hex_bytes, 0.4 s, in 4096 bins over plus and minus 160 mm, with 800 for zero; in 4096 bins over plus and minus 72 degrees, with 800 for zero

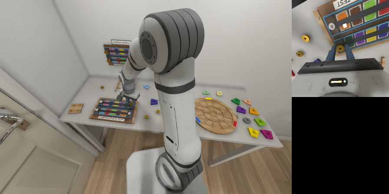R -97 573 445, -1 100 1, -92 -1 38, 30. Base. Camera 1444, 0 75 66, 100 0 0

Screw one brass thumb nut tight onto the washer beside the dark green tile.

7FE7FB8057F7802266B96800800800
